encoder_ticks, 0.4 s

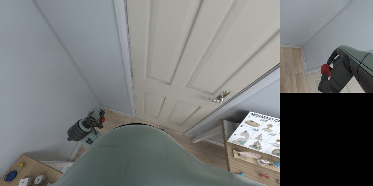R joints -55 -2 138 -35 -108 15, 376 228 988, 7 -25 -97, 97 26 0, 24, tips 23 27 129, 22 86 131, 8 54 76, -14 52 67. Torso joints 693. Base. Head -6 55. Camera 101 -8 1662, 57 -6 -82, -10 -100 0
1425,2021,3613,1650,817,2223,24,23,27,129,22,86,131,8,54,76,-14,52,67,693,0,0,2048,1983,2673

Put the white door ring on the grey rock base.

1424,2022,3612,1650,816,2224,9,23,32,127,23,80,129,8,53,77,-14,52,67,693,92,10,2188,1984,2673
